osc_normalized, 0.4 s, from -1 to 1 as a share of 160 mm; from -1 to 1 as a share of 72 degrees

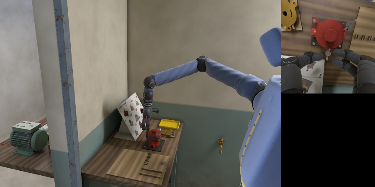R 796 -382 130, -1 5 -100, -15 99 5, 27, tips 0 -26 158, 15 24 160, -15 24 160. Base. Camera 295 1045 882, 35 -89 -30, -93 -37 1

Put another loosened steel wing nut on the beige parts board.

[0.001, -0.001, -0.118, 0.000, 0.000, 0.000, 0.63, 0.000, 0.000, 0.000, 0.000, 0.000, 0.000, 0.000, 0.000, 0.000, 0.000, 0.000, 0.000]
